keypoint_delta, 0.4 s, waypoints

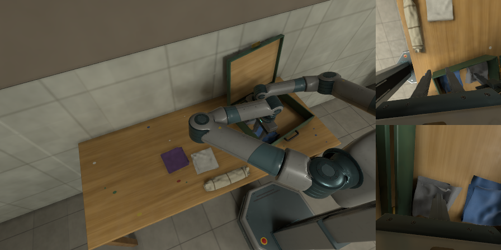R 382 1139 790, -2 100 3, 53 3 -85, 0. L 343 956 539, 0 100 0, -36 0 93, 46. Base. Camera 1168, -3 84 54, 100 4 0

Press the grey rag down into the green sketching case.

R515475495491499513509500485 L500500500 B500500500
